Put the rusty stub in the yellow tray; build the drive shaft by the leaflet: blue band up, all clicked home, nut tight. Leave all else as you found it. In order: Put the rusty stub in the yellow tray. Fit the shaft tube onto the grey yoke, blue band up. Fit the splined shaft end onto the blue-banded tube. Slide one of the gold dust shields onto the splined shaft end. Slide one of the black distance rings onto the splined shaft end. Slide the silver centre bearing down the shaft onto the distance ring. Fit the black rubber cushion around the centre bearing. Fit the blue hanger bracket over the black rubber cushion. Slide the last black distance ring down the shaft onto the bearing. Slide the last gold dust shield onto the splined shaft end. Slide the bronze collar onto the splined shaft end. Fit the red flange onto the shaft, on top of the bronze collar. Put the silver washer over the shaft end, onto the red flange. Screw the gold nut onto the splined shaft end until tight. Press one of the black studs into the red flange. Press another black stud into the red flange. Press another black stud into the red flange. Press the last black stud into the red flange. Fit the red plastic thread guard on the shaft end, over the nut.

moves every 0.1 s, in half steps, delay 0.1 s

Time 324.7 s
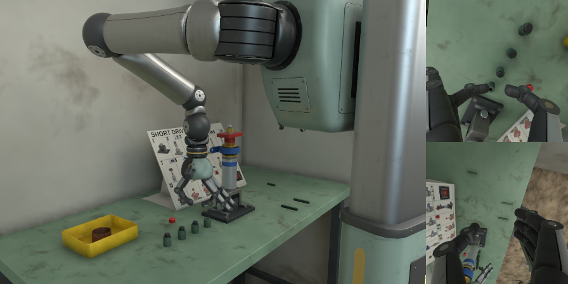C509 R579533564500600500590500457063t500459644i523540646m500540646r477539647e647437547 L491582484500600500404500529024t500522629i523399631m500480630r477399631e440467451

hold
hold
L500498500
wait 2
L500502498
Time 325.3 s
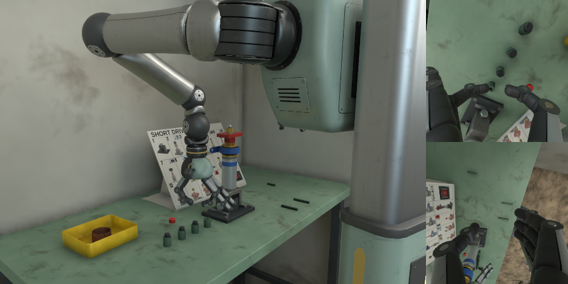C509 R579533564500600500590500457063t500459644i523540646m500540646r477539647e647437547 L491582484500600500404500529024t500522629i523399631m500480630r477399631e440467451

L498514500
L494530502e498532500
Re496502504 L492544501e496552494
L492552501
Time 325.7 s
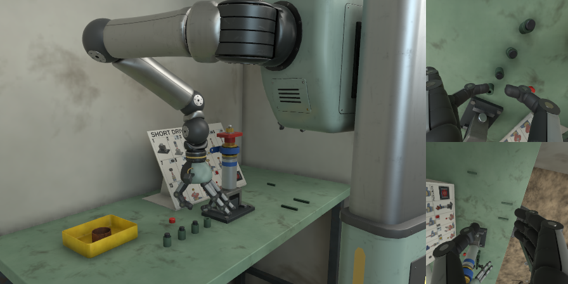C509 R579533564500600500590500457063t500459644i523540646m500540646r477539647e647437547 L490588485500600500404500529024t500522629i523399631m500480630r477399631e440473450

L496544500
L500528498
L500514498
hold
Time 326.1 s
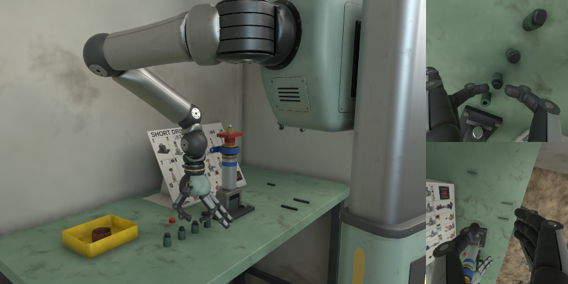C509 R579533564500600500590500457063t500459644i523540646m500540646r477539647e647437547 L489595485500600500404500529024t500522629i523399631m500480630r477399631e440478451

hold
Lt500498500i500498498m500502500r500498498
L500498498t500495500m500505500
hold
Lt500496500i500498498m500505500r500498498
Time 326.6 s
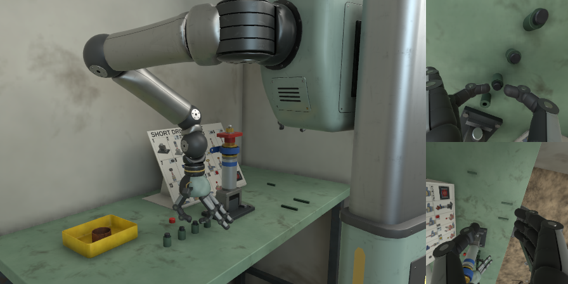C509 R579533564500600500590500457063t500459644i523540646m500540646r477539647e647437547 L489595485500600500404500529019t500519629i523399631m500482631r477399631e440479451

Lt500497500m500505500
Lt500497500m500505500
Lt500497500m500505500
Lt500496500m500505500
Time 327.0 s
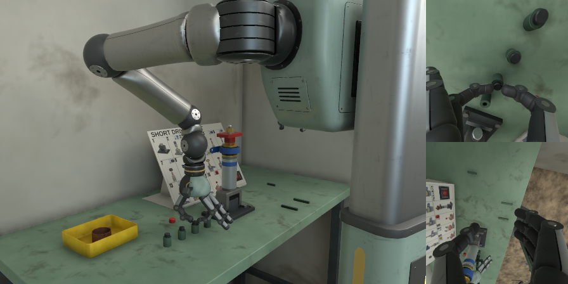C509 R579533564500600500590500457063t500459644i523540646m500540646r477539647e647437547 L489595485500600500404500529010t500516629i523400632m500488631r477400632e440479451

Lt500500499m500502499
Lt500498498i500499499m500505497r500499499
Li500502502r500502502
Lt500497498i500503503m500506497r500503503
Lt500496498i500504503r500504503
Li500505504m500507497r500505504
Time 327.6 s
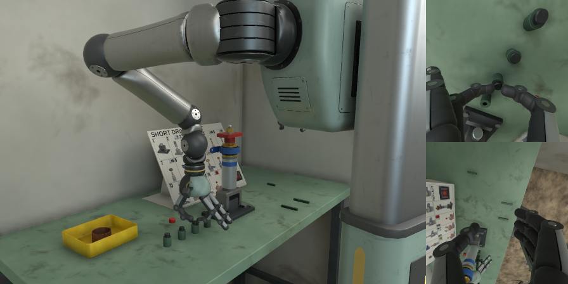C509 R579533564500600500590500457063t500459644i523540646m500540646r477539647e647437547 L489595485500600500404500529009t500516629i523403634m500489630r477403634e440479451

Lt500495498i500505503m500508496r500505503
L500498498i500503502r500503502
L500488498
L500478498i500506504r500506504
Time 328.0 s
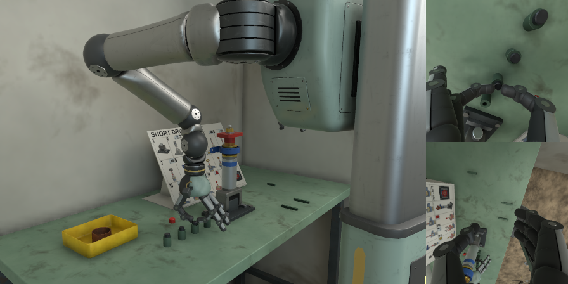C509 R579533564500600500590500457063t500459644i523540646m500540646r477539647e647437547 L489594485500600500404500529009t500515629i523409638m500489631r477409638e440478451

L500470498
L500466498
L504452502
L508438507
